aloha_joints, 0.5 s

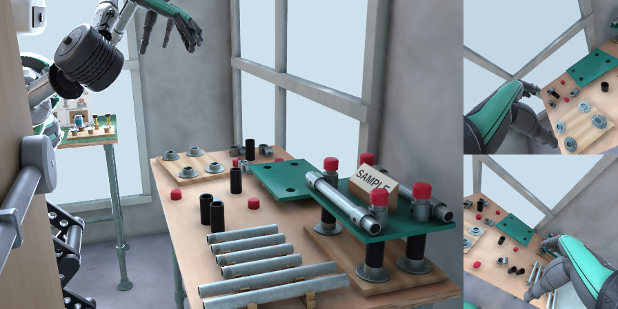R joints 122 38 -66 104 -93 109 -117, 418 -103 476, 0 0 -100, 100 0 0, 96, tips 15 -12 123, 21 106 124, 4 106 125, -13 107 122, -28 104 102. L joints 102 49 -48 89 70 -107 29, 518 282 459, 0 0 -100, -100 0 0, 96, tips 15 12 123, 21 -106 124, 4 -106 125, -13 -107 122, -28 -104 102. Torso joints 293. Base. Camera 283 -1232 566, 24 92 -32, 96 -26 -3
[1.777, 0.860, -0.840, 1.546, 1.221, -1.872, 0.513, 1.00, 0.015, 0.012, 0.123, 0.021, -0.106, 0.124, 0.004, -0.106, 0.125, -0.013, -0.107, 0.122, -0.028, -0.104, 0.102, 2.124, 0.672, -1.153, 1.812, -1.628, 1.905, -2.039, 1.00, 0.015, -0.012, 0.123, 0.021, 0.106, 0.124, 0.004, 0.106, 0.125, -0.013, 0.107, 0.122, -0.028, 0.104, 0.102, 0.293, 0.000, 0.000, 0.000]

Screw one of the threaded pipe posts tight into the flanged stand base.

[1.777, 0.868, -0.835, 1.554, 1.226, -1.875, 0.513, 1.00, 0.015, 0.012, 0.123, 0.021, -0.106, 0.124, 0.004, -0.106, 0.125, -0.013, -0.107, 0.122, -0.028, -0.104, 0.102, 2.129, 0.667, -1.151, 1.816, -1.624, 1.910, -2.031, 1.00, 0.015, -0.012, 0.123, 0.021, 0.106, 0.124, 0.004, 0.106, 0.125, -0.013, 0.107, 0.122, -0.028, 0.104, 0.102, 0.293, 0.060, -0.052, 0.028]
